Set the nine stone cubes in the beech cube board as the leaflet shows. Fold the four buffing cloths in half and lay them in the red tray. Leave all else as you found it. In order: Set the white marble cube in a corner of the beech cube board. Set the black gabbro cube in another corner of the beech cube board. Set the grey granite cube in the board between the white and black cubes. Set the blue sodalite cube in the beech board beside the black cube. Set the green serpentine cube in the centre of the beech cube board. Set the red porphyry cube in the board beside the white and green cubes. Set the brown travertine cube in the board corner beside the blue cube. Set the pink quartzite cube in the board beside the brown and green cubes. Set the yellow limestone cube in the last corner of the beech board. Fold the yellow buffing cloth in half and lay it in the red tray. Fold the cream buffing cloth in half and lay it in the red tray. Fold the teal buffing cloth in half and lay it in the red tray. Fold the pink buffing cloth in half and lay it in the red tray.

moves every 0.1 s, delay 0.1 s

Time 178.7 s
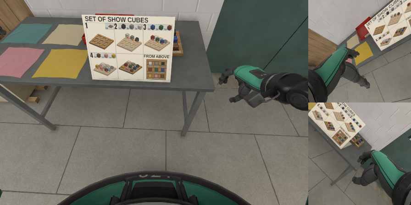C556 R562590327493597525475474593054t515512624i524581625m506582626r490540566l478539559e608575221 L388552336500600501499501400096t515512623i521394624m504394625r487393622l472396602e379559249 E500554

B504561496
B504562496
B505562496
B505562495
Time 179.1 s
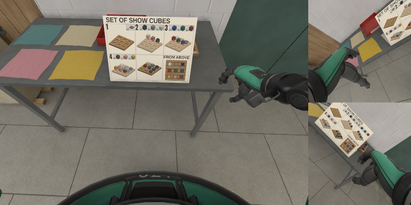C556 R562590327493597525475474593054t515512624i524581625m506582626r490540566l478539559e605575221 L389553336501600500499500400096t515512623i521394624m504394625r487393622l472396602e376559249 E500554

B504562495
B504561496
B504560496
B504559496
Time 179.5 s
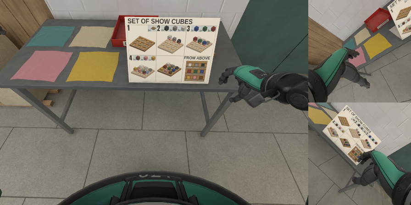C556 R562590327493597525475474593054t515512624i524581625m506582626r490540566l478539559e608575221 L389553336501600501499501400096t515512623i521394624m504394625r487393622l472396602e380559249 E500554

B504558496
B505557496
B504555496
B504553496
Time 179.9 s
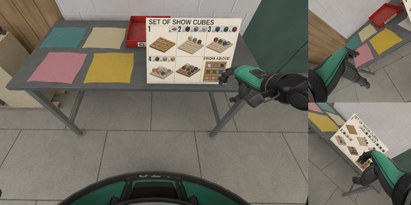C556 R562589327493597525475474593054t515512624i524581625m506582626r490540566l478539559e608575221 L389552336501600501499501400096t515512623i521394624m504394625r487393622l472396602e380559249 E500554

B504551497
B504549497
B503546497
B503543497
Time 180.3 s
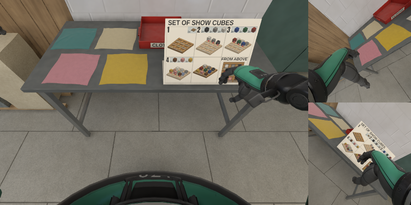C556 R562589327493597525475474593054t515512624i524581625m506582626r490540566l478539559e608575221 L389553336501600501499501400096t515512623i521394624m504394625r487393622l472396602e380559249 E500554

B503540497
B502537497
B502534498
B502531498
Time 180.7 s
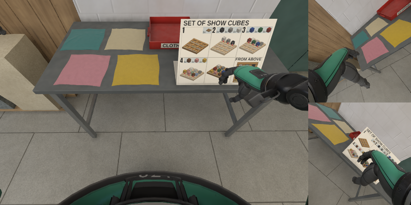C556 R562589327494597525475474593054t515512624i524581625m506582626r490540566l478539559e607575221 L389553336501600501499501400096t515512623i521394624m504394625r487393622l472396602e378559249 E500554

B502527498
B502523498
B502519499
B501516499
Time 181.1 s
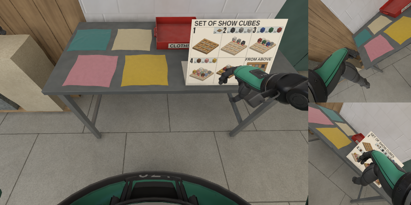C556 R562589327494597525475474593054t515512624i524581625m506582626r490540566l478539559e608575221 L389553336501600501499501400096t515512623i521394624m504394625r487393622l472396602e379559249 E500554

B500512499
B500508499
hold
hold
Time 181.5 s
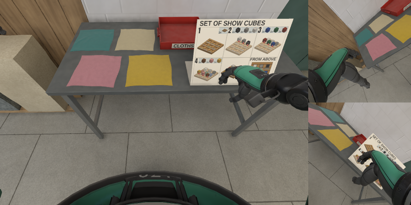C556 R562589327494597525475474593054t515512624i524581625m506582626r490540566l478539559e609575221 L389553336501600501499501400096t515512623i521394624m504394625r487393622l472396602e380559249 E500554

hold
hold
hold
hold
